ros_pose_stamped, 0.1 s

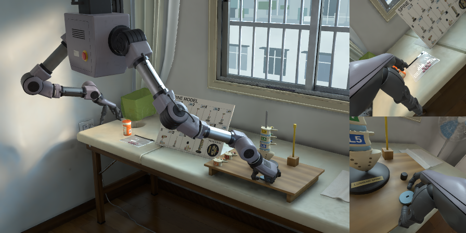R 444 -608 52, 21 31 -93, 78 -63 -3, 29, tips 16 16 108, 24 77 109, 5 43 74, -11 40 66, -27 37 59. L 200 304 145, 0 0 -100, -100 0 0, 96, tips 15 12 123, 26 -105 124, 5 -106 125, -16 -106 122, -40 -102 103. Base. Camera -850 -1684 866, 57 76 -30, 80 -61 -1
right_pose: {position: {x: 0.4444, y: -0.6079, z: 0.0524}, orientation: {x: -0.887, y: -0.420, z: -0.163, w: 0.096}}
right_gripper: {position: 0.0293}
right_thumb: {thumb_x: 0.0157, thumb_y: 0.0158, thumb_z: 0.1080}
right_index: {index_x: 0.0236, index_y: 0.0767, index_z: 0.1094}
right_middle: {middle_x: 0.0050, middle_y: 0.0434, middle_z: 0.0741}
right_ring: {ring_x: -0.0113, ring_y: 0.0403, ring_z: 0.0659}
right_little: {little_x: -0.0270, little_y: 0.0375, little_z: 0.0593}
left_pose: {position: {x: 0.2002, y: 0.3045, z: 0.1448}, orientation: {x: -0.708, y: 0.707, z: 0.000, w: 0.001}}
left_gripper: {position: 0.0960}
left_thumb: {thumb_x: 0.0150, thumb_y: 0.0120, thumb_z: 0.1231}
left_index: {index_x: 0.0259, index_y: -0.1054, index_z: 0.1244}
left_middle: {middle_x: 0.0050, middle_y: -0.1062, middle_z: 0.1253}
left_ring: {ring_x: -0.0161, ring_y: -0.1063, ring_z: 0.1217}
left_little: {little_x: -0.0397, little_y: -0.1020, little_z: 0.1032}
base: {forward: 0.0000, left: 0.0000, turn_left: 0.000}

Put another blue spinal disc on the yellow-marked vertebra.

right_pose: {position: {x: 0.4443, y: -0.6077, z: 0.0505}, orientation: {x: -0.888, y: -0.420, z: -0.163, w: 0.095}}
right_gripper: {position: 0.0283}
right_thumb: {thumb_x: 0.0155, thumb_y: 0.0159, thumb_z: 0.1082}
right_index: {index_x: 0.0236, index_y: 0.0755, index_z: 0.1094}
right_middle: {middle_x: 0.0050, middle_y: 0.0434, middle_z: 0.0742}
right_ring: {ring_x: -0.0114, ring_y: 0.0400, ring_z: 0.0654}
right_little: {little_x: -0.0270, little_y: 0.0379, little_z: 0.0594}
left_pose: {position: {x: 0.2001, y: 0.3047, z: 0.1448}, orientation: {x: -0.707, y: 0.707, z: 0.000, w: 0.001}}
